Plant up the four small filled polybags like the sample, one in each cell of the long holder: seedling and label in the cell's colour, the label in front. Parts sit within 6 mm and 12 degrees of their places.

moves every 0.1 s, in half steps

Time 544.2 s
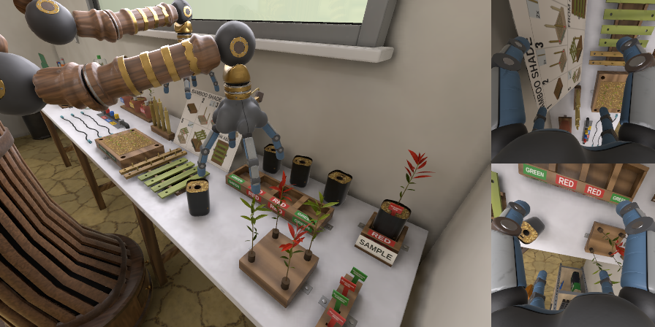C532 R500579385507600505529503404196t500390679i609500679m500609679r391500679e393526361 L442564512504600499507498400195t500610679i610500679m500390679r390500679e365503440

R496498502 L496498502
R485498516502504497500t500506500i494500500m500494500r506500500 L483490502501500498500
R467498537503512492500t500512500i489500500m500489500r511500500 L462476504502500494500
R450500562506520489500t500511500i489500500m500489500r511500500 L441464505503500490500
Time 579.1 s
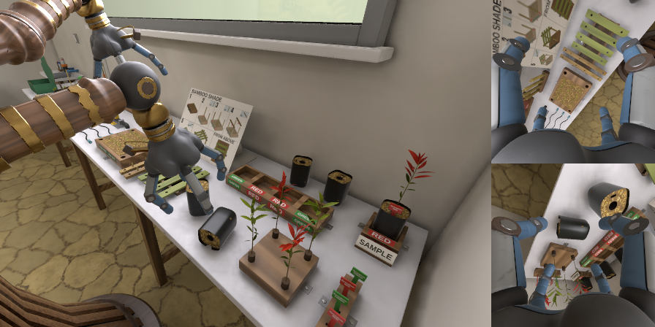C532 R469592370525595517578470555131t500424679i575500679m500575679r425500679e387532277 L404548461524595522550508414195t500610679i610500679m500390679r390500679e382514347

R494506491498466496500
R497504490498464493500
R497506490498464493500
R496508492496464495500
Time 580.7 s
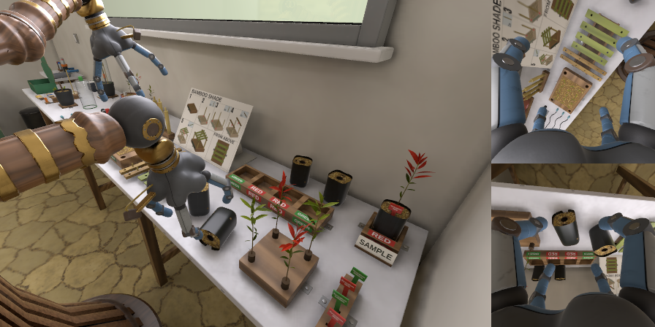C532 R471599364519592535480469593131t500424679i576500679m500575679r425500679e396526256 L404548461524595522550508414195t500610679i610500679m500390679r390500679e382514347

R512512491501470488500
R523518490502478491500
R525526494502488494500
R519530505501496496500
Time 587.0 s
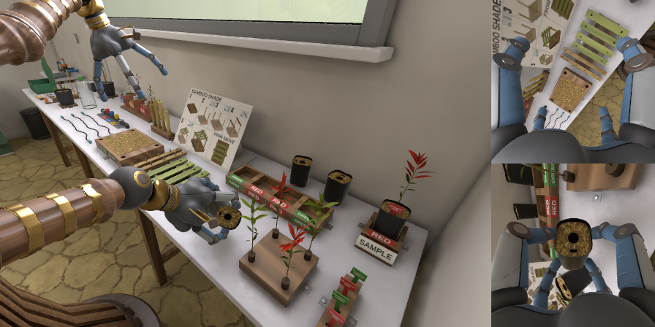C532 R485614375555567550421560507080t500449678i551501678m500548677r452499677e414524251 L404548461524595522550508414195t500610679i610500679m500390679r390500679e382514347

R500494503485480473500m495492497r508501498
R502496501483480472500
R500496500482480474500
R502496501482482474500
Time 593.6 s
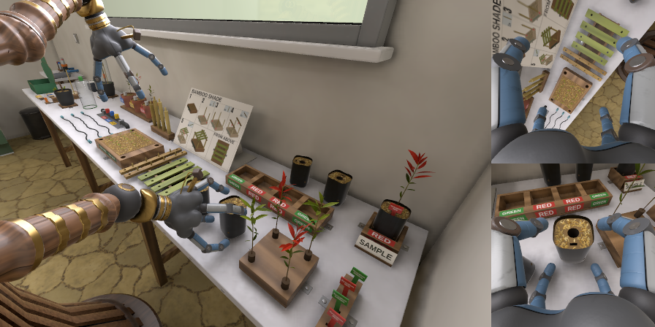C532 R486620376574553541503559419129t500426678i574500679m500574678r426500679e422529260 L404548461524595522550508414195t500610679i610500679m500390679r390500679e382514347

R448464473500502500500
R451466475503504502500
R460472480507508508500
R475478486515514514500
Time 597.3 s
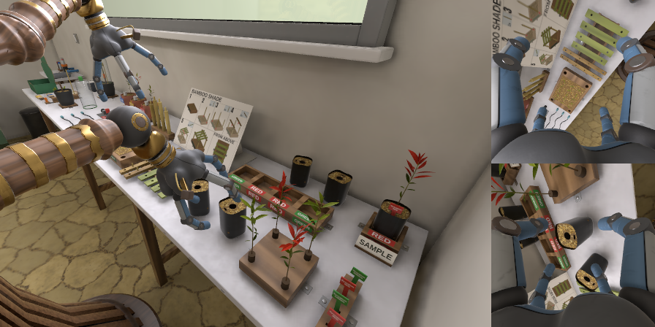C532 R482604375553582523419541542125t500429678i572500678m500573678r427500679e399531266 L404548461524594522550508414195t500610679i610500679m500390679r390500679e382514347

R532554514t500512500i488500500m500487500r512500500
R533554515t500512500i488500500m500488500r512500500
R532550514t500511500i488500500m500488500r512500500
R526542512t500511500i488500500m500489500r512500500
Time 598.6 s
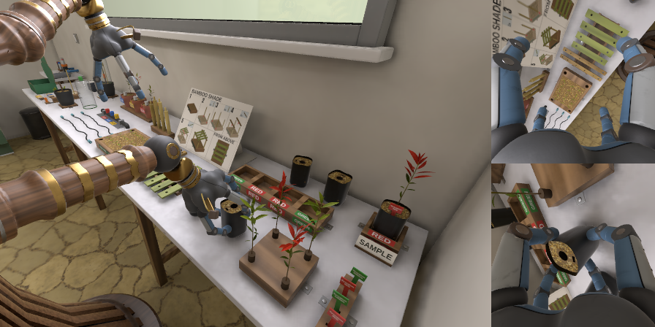C532 R492620380553582523419541542075t500451678i547501678m500545677r448501678e404535277 L404548461524595522550508414195t500610679i610500679m500390679r390500679e382514347

Rt500512496
hold
hold
Ri486497496m501492498r515496496
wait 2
R496486499
R497470500
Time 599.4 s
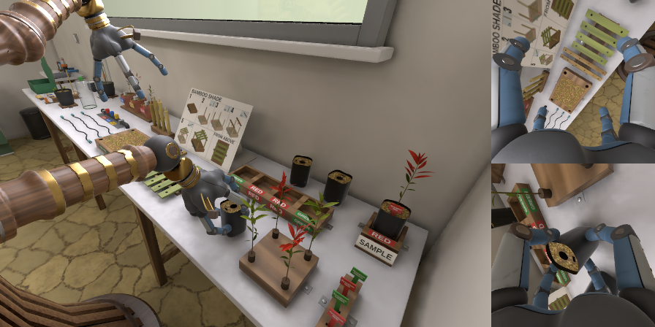C532 R492619380553582522419541542070t500453678i545499677m500542677r451500678e404535277 L404548461524595522550508414195t500610679i610500679m500390679r390500679e382514347

R500452507
R503440515
R511436538
R517442563t500510497m501494498r513495496
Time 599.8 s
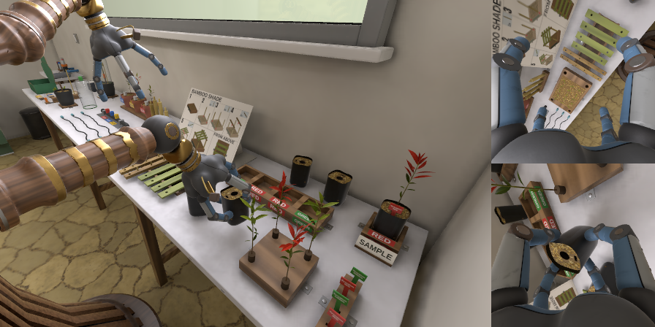C532 R493608384553582523419541542069t500453678i544499677m500542677r451500678e405535278 L404547461524594522550508414195t500610679i610500679m500390679r390500679e382514347

R520456583500496500500
R520470593500490500500
R519480595499486502500
R514486594499486502500
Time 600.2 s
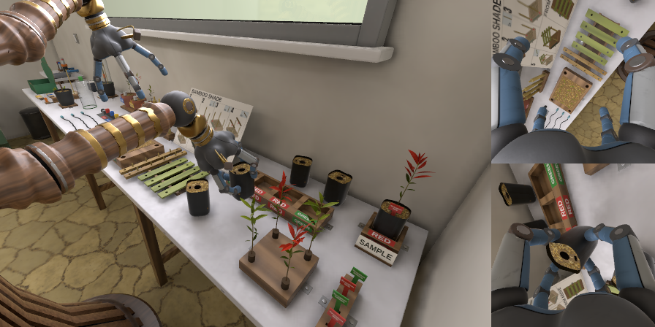C532 R498601404550583525416540536069t500453678i544499677m500542677r451500678e411538295 L404548462524595522550508414195t500610679i610500679m500390679r390500679e382514347

R510488596500486500500m501495498r513494496
R507490596500484500500
R507492596500484500500
R509496597500486500500
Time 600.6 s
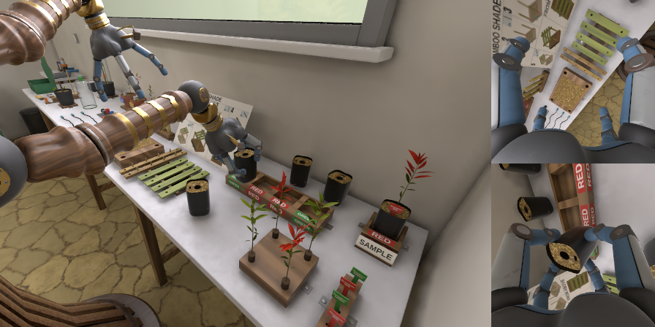C532 R501600425547583530412540526069t500453678i544499677m500542677r451500678e417539312 L404548461524594522550508414195t500610679i610500679m500390679r390500679e382514347

R507502593499486502500
R505506582499486502500
R504516561500490500500t500511496r513493496
R501524538500494500500
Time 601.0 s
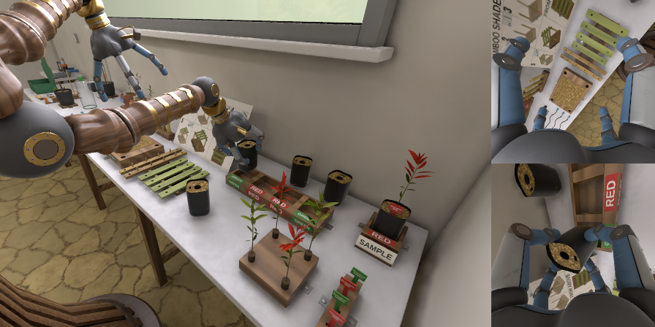C532 R503602443543584533410539517069t500453678i544499677m500542677r451500678e422536328 L404548462524595522550508414195t500610679i610500679m500390679r390500679e382514347

R499524514
R497520500
R496512495
Rm502496499r513493496
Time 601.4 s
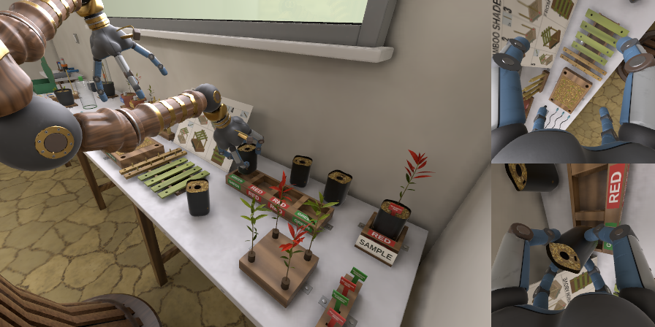C532 R503607445542584534409539516069t500454677i544499677m500542677r451499678e423536330 L404548461524594522550508414195t500610679i610500679m500390679r390500679e382514347

hold
hold
R497500500499502502500
R499504502496502502500
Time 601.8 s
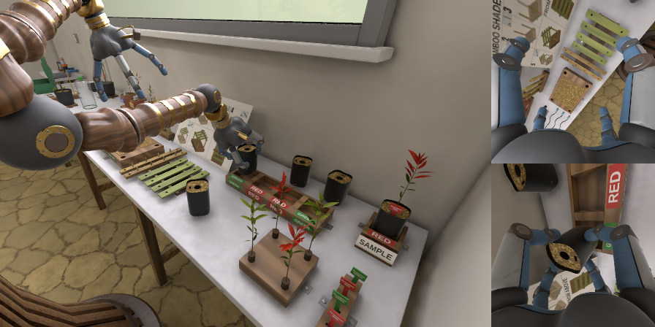C532 R503607446542585533409539517069t500454677i544499677m500542677r451499678e423535331 L404548461524595522550508414195t500610679i610500679m500390679r390500679e382514347

R500506500
R498510499
R497518498
R497524498
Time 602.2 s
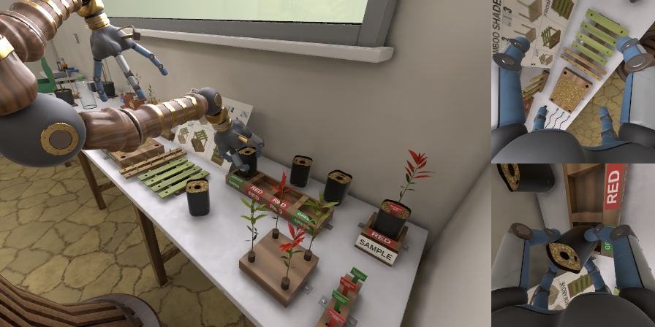C532 R503611445542585532409539516069t500454677i544499677m500542677r451499678e424535332 L404548461524595522550508414195t500610679i610500679m500390679r390500679e382514347

R497526498
R497522500
R497518500
R498512499i489497496
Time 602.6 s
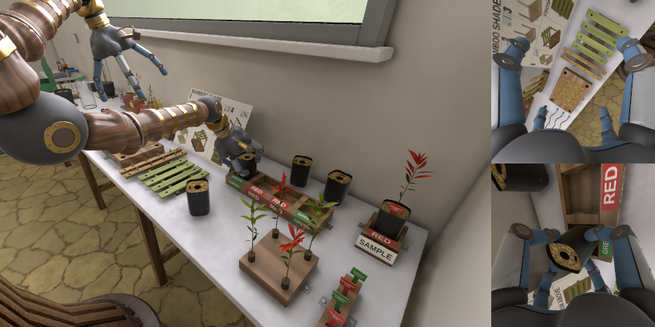C532 R503616446542585532409539516069t500454677i544499677m500542677r451499678e424535333 L404548461524595522550508414195t500610679i610500679m500390679r390500679e382514347

R498506499
R498504499
hold
Rt500510497
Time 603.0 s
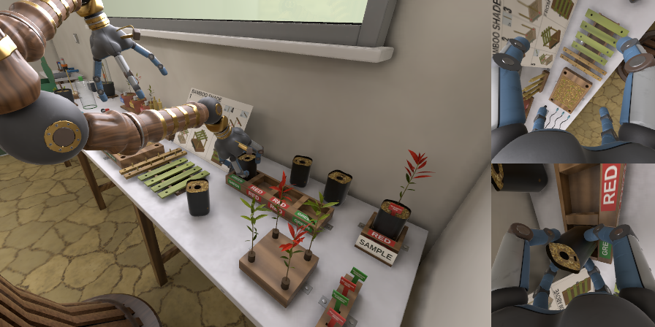C532 R503617446542585532409539516069t500453677i544499677m500542677r451499678e425535333 L404548461524594522550508414195t500610679i610500679m500390679r390500679e382514347

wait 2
Rt500505498i494499498m501499499r507497498
Rt500501500i500501500m500501500r500501500
Rt500499500i501500500r499500500
Rt500499500i502500500m500502501r499500500
Rt500499499i502500500m501503500r499499500
Rt500499499i503500500m501503500r498499500
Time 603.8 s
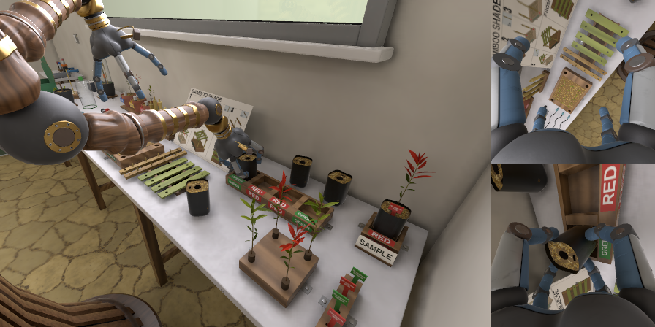C532 R503618445542585532409539516075t500449678i546498677m499544677r448499678e425535333 L404548461524595522550508414195t500610679i610500679m500390679r390500679e382514347

Rt500492500i512501501m501513501r491500500
Rt500486500i516501501m500516501r486500500
Rt500485501m500514502
Rt500494501i507501501m500508501r496501501
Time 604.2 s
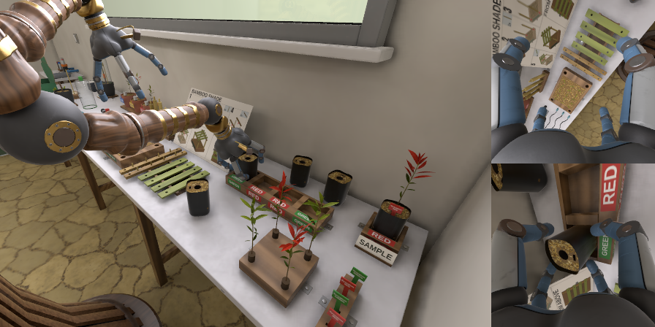C532 R503618446542585532409539516103t500436678i560499678m500558678r436499678e425535333 L404548461524595522550508414195t500610679i610500679m500390679r390500679e382514347

Rt500501501m500504501
hold
hold
Rm500501500r501500500
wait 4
R497498498
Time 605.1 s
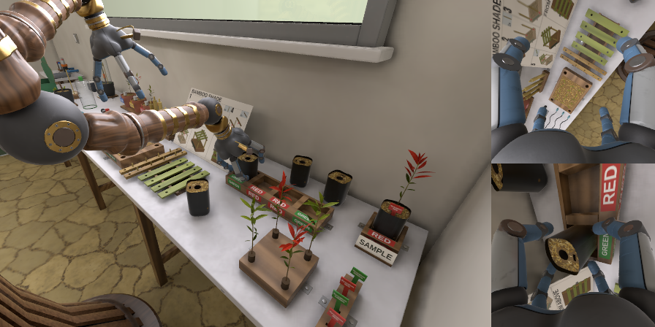C532 R503617446542585532409539516106t500437679i563500679m500563679r437500679e425535333 L404548461524595522550508414195t500610679i610500679m500390679r390500679e382514347

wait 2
R498498499
hold
R498496499t500497500i503500500m500503500r498500500
R492482494t500492500i508500500m500508500r492500500
R482466487t500488500i513500500m500513500r488500500
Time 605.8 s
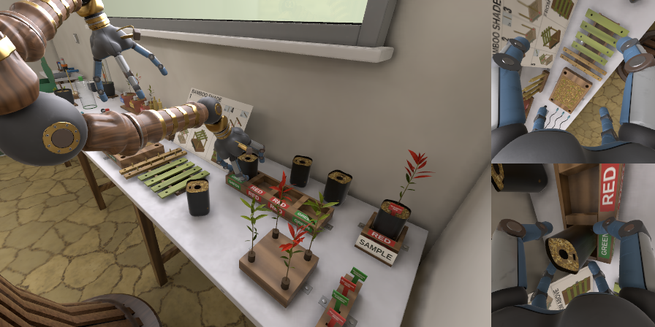C532 R502616445542585532409539516112t500434679i565500679m500565679r435500679e424535332 L404548461524595522550508414195t500610679i610500679m500390679r390500679e382514347

R473452482t500490500
R470444477
R473438477
R481438473
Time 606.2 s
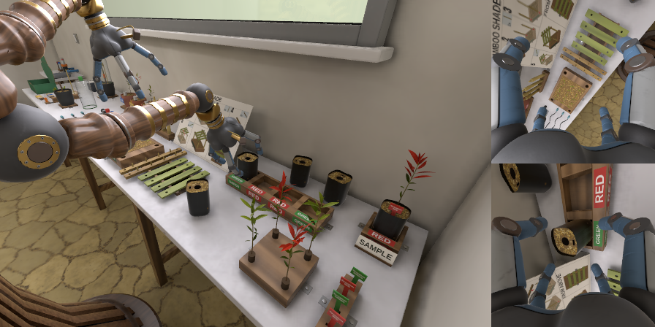C532 R497604440542585532409539516132t500424679i575500679m500575679r425500679e421537324 L404548461524595522550508414195t500610679i610500679m500390679r390500679e382514347

R509438462501502498500r499500500
R542440451
R566452447502502497500
R576462450502504497500
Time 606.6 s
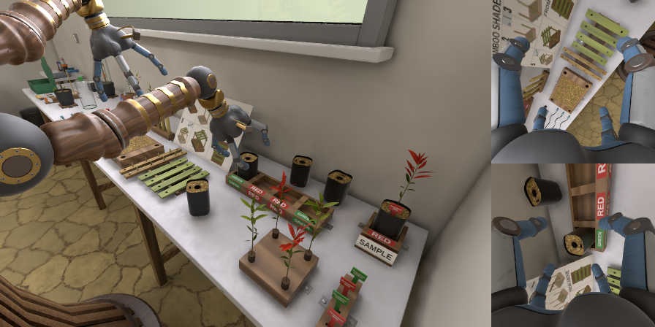C532 R504592431544584533410540518132t500424679i575500679m500576679r425500679e420538318 L404548461524595522550508414195t500610679i610500679m500390679r390500679e382514347

R583476450502504497500
R587484455504502495500
R588490457504502495500
R589496459504502495500
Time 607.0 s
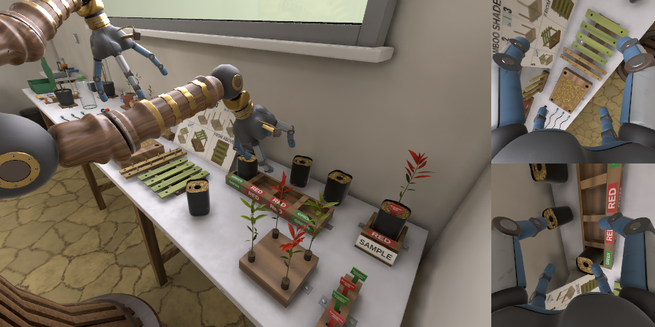C532 R524589421546582534411542520132t500424679i575500679m500576679r425500679e422538318 L404548461524595522550508414195t500610679i610500679m500390679r390500679e382514347

R589502462504504495500
R591508463
R590510468502502497500
R590514468504502495500
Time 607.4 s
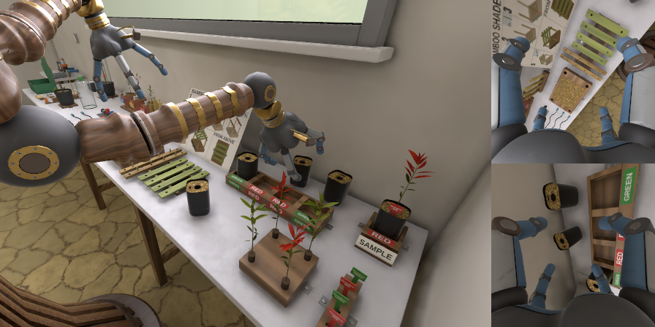C532 R544590413548580535412543523132t500424679i575500679m500576679r425500679e429536323 L404548461524594522550508414195t500610679i610500679m500390679r390500679e382514347

R590518471504502495500
R588522474504504495500
R581528483e546480542
R570532493502502497500
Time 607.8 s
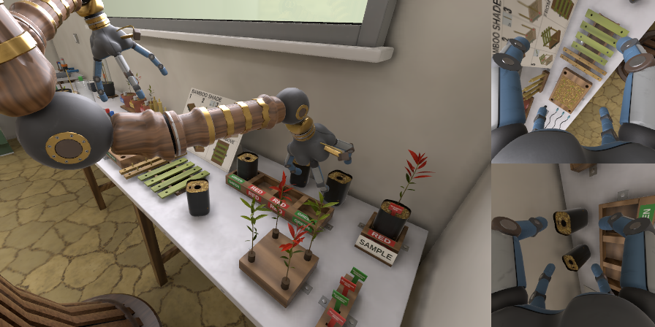C532 R565596408551578536414544525132t500424679i575500679m500576679r425500679e438533331 L404548461524594522550508414195t500610679i610500679m500390679r390500679e382514347

R546530505
R527526508
R508514506
hold
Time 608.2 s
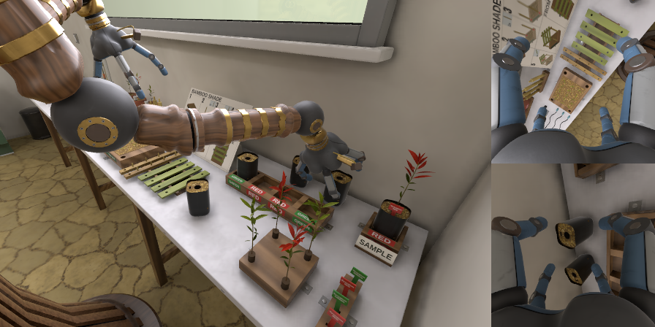C532 R573602409551578537414545526132t500424679i575500679m500576679r425500679e444530336 L404548461524595522550508414195t500610679i610500679m500390679r390500679e382514347

hold
hold
hold
hold
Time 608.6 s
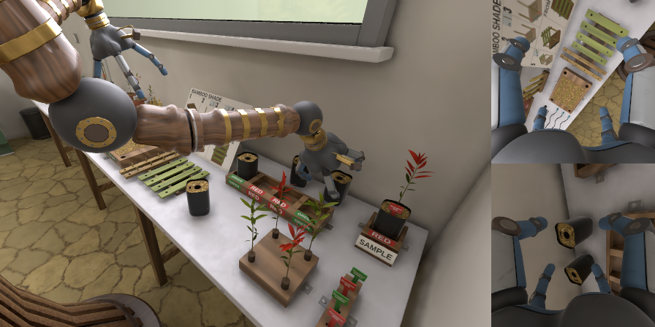C532 R572602409552578536414545526132t500424679i575500679m500576679r425500679e444530335 L404548461524594522550508414195t500610679i610500679m500390679r390500679e382514347

R499498502
hold
hold
hold
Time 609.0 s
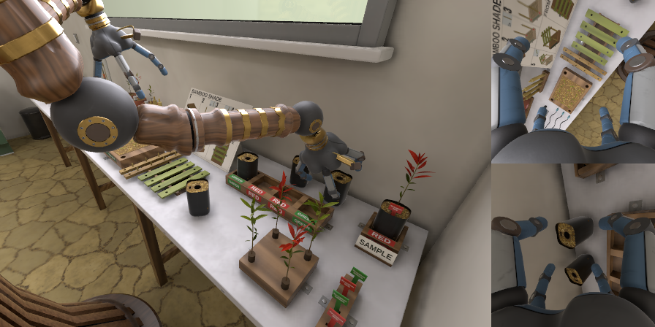C532 R572602409552578536414545526132t500424679i575500679m500576679r425500679e444530336 L404548461524595522550508414195t500610679i610500679m500390679r390500679e382514347

R507516510t500505500i494500500m500494500r505500500
R521536521t500511500i489500500m500489500r511500500
R531548526t500512500i488500500m500488500r512500500
R535552524t500512500i488500500m500488500r512500500
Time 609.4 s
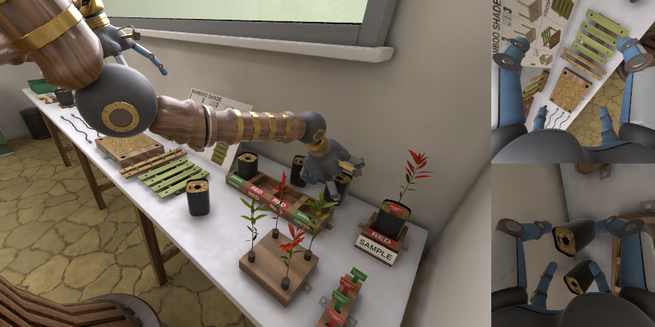C532 R578611414551578537414545526111t500435679i565500679m500565679r435500679e451526341 L404548461524594522550508414195t500610679i610500679m500390679r390500679e382514347

R530546523t500512500i488500500m500488500r512500500
R524536518t500512500i488500500m500488500r512500500
R518526513t500513500i488500500m500488500r513500500
R508520509t500500499i488500500m500488500r501499499
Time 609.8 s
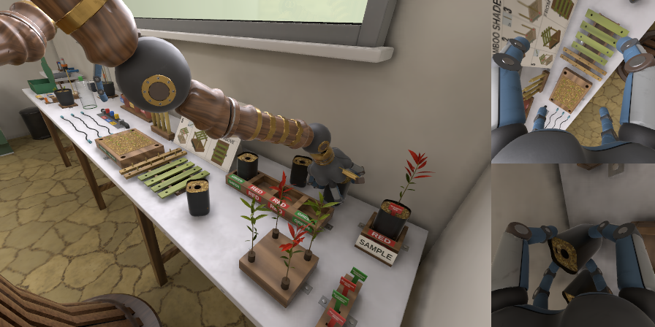C532 R584619418552577537414545526085t500447680i552500679m500552679r445501680e464518347 L404548461524594522550508414195t500610679i610500679m500390679r390500679e382514347

R505510504t500497499i501500500m500488500
R499504502t500507498i495501498m501495498r510499497
Rt500515497i490503497m503493497r518500496
Rt500520495i482501495m503490495r521500495
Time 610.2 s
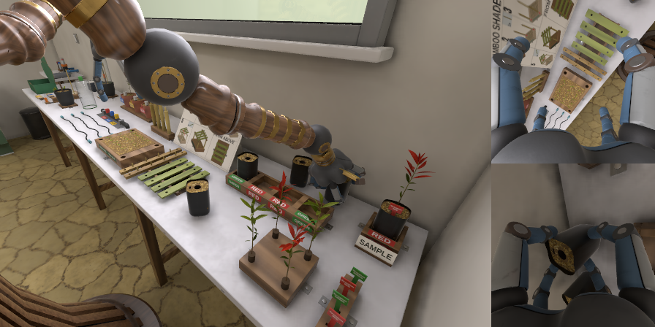C532 R584620418552577537414545526080t500447679i551501678m499547678r447502678e467515348 L404548461524595522550508414195t500610679i610500679m500390679r390500679e382514347

Ri482499495m502488496r519497495
Rt500515496m502487496r518496495
R494498498500498500500i483498495r517495495
hold
R496498499500500500500
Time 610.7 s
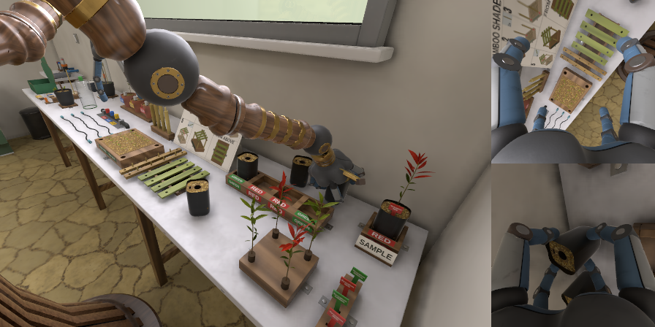C532 R584620418551578537414545525073t500452678i547500678m500545678r450500677e467515348 L404548461524595522550508414195t500610679i610500679m500390679r390500679e382514347

hold
hold
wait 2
R495482496
R492466497500502500500
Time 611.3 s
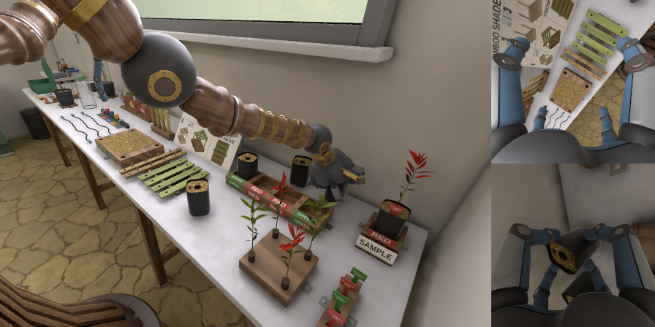C532 R584618418551578537414544526071t500453678i545498677m500544677r451501677e466516347 L404548461524595522550508414195t500610679i610500679m500390679r390500679e382514347

R483444502500512500500
R465432506500522500500t500509497i489501496m502490496r514495496e432530506
R436432504500528500500e415538503
R414440505500532500500
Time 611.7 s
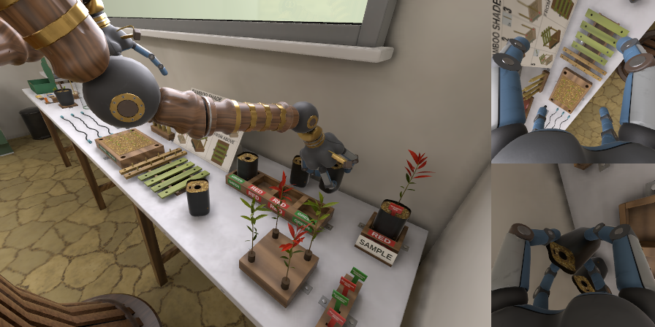C532 R574605418556578528419543540070t500454678i545498677m500544677r451500677e450524346 L404548461524595522550508414195t500610679i610500679m500390679r390500679e382514347

R400456502498534499500i489503496
R394470497498534499500
R392482490500534500500
R394488484500536500500
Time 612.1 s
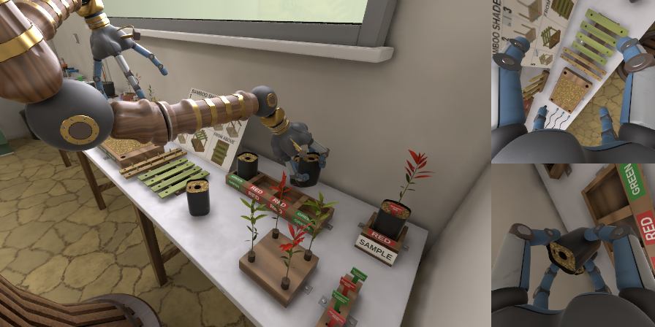C532 R552600416561578513432543559070t500454678i544498677m500544677r451500677e433532339 L404548461524595522550508414195t500610679i610500679m500390679r390500679e382514347

R394492477499536502500
R395496470499534502500
R397498460499534502500
R401498452499534502500
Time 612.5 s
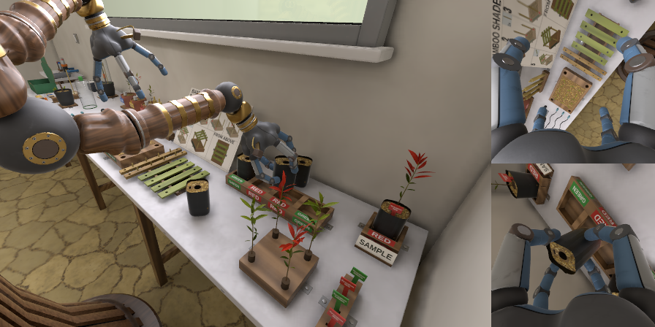C532 R530599408561579497449543575070t500454678i544498677m500544677r451500677e423536329 L404548461524595522550508414195t500610679i610500679m500390679r390500679e382514347

R404498447499534502500r514494496
R407498444499534502500
R409498441499536502500
R413502436499536502500
